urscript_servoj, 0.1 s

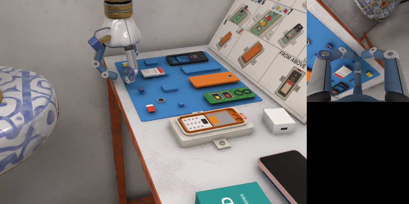R joints -11 21 4 131 -3 29 -85, 385 86 12, -1 0 -100, -22 98 0, 19, tips 0 -18 133, 15 9 133, -15 8 133. Torso joints 452. Camera 228 -538 337, 30 80 -52, 93 -36 -1
servoj([-0.1873, 0.3662, 0.0771, 2.2848, -0.0514, 0.5041, -1.4875])
rq_move(220)
set_thumb([0.000, -0.018, 0.133])
set_index([0.015, 0.009, 0.133])
set_middle([-0.015, 0.008, 0.133])
set_torso([0.452])

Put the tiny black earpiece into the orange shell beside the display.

servoj([-0.1898, 0.3920, 0.0747, 2.2877, -0.0565, 0.4749, -1.4826])
set_thumb([0.000, -0.018, 0.132])
set_index([0.016, 0.009, 0.133])
